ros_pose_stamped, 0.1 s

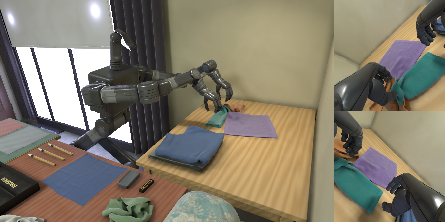R 612 108 886, 2 0 -100, 100 4 2, 32, tips 15 23 124, 21 70 125, 4 70 125, -12 71 121, -28 73 109. L 632 293 887, 3 -1 -100, -97 25 -3, 32, tips 15 -24 124, 21 -70 125, 4 -70 126, -12 -71 122, -27 -73 109. Base. Camera 930 -1066 1413, -42 82 -40, 90 43 -7
right_pose: {position: {x: 0.6124, y: 0.1075, z: 0.8865}, orientation: {x: 0.693, y: 0.720, z: 0.007, w: 0.009}}
right_gripper: {position: 0.0317}
right_thumb: {thumb_x: 0.0147, thumb_y: 0.0232, thumb_z: 0.1245}
right_index: {index_x: 0.0210, index_y: 0.0700, index_z: 0.1253}
right_middle: {middle_x: 0.0040, middle_y: 0.0698, middle_z: 0.1249}
right_ring: {ring_x: -0.0123, ring_y: 0.0709, ring_z: 0.1214}
right_little: {little_x: -0.0278, little_y: 0.0726, little_z: 0.1093}
left_pose: {position: {x: 0.6321, y: 0.2933, z: 0.8869}, orientation: {x: -0.613, y: 0.790, z: -0.011, w: 0.009}}
left_gripper: {position: 0.0316}
left_thumb: {thumb_x: 0.0147, thumb_y: -0.0238, thumb_z: 0.1242}
left_index: {index_x: 0.0210, index_y: -0.0704, index_z: 0.1253}
left_middle: {middle_x: 0.0039, middle_y: -0.0704, middle_z: 0.1255}
left_ring: {ring_x: -0.0121, ring_y: -0.0710, ring_z: 0.1218}
left_little: {little_x: -0.0274, little_y: -0.0730, little_z: 0.1092}
base: {forward: 0.0000, left: 0.0000, turn_left: 0.000}

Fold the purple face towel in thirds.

right_pose: {position: {x: 0.6101, y: 0.1068, z: 0.8881}, orientation: {x: 0.693, y: 0.721, z: 0.007, w: 0.009}}
right_thumb: {thumb_x: 0.0148, thumb_y: 0.0228, thumb_z: 0.1243}
right_index: {index_x: 0.0210, index_y: 0.0700, index_z: 0.1250}
right_middle: {middle_x: 0.0041, middle_y: 0.0700, middle_z: 0.1250}
right_ring: {ring_x: -0.0123, ring_y: 0.0710, ring_z: 0.1213}
right_little: {little_x: -0.0278, little_y: 0.0728, little_z: 0.1093}
left_pose: {position: {x: 0.6296, y: 0.2931, z: 0.8887}, orientation: {x: -0.612, y: 0.791, z: -0.011, w: 0.010}}
left_gripper: {position: 0.0318}
left_thumb: {thumb_x: 0.0148, thumb_y: -0.0236, thumb_z: 0.1243}
left_index: {index_x: 0.0210, index_y: -0.0706, index_z: 0.1254}
left_middle: {middle_x: 0.0039, middle_y: -0.0706, middle_z: 0.1256}
left_ring: {ring_x: -0.0121, ring_y: -0.0711, ring_z: 0.1217}
left_little: {little_x: -0.0274, little_y: -0.0732, little_z: 0.1092}
base: {forward: 0.0079, left: 0.0004, turn_left: 0.004}
